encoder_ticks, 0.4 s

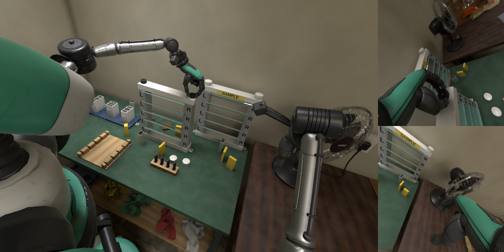R joints 75 31 -34 91 50 -97 18, 599 -173 361, 1 -3 -100, 96 27 0, 66, tips 15 6 125, 23 87 126, 6 87 126, -10 40 66, -21 39 60. L joints 121 54 -107 77 112 -60 -15, 615 281 340, 0 -1 -100, -83 56 0, 20, tips 17 -29 124, 24 -65 126, 5 -65 125, -9 -40 58, -21 -39 53. Torso joints 253. Base. Camera 159 -281 721, 50 61 -62, 82 -57 10
2900,2405,1656,3087,2612,941,2255,66,15,6,125,23,87,126,6,87,126,-10,40,66,-21,39,60,3427,2667,831,2921,3327,1361,1873,20,17,-29,124,24,-65,126,5,-65,125,-9,-40,58,-21,-39,53,253,0,0,2048

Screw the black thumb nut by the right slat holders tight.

2898,2407,1657,3091,2612,940,2256,65,15,7,125,24,87,126,6,87,126,-10,40,65,-21,39,60,3319,2521,942,2596,3540,1083,1279,6,15,-44,120,22,-55,123,6,-58,123,-10,-41,56,-21,-40,52,253,0,0,2048
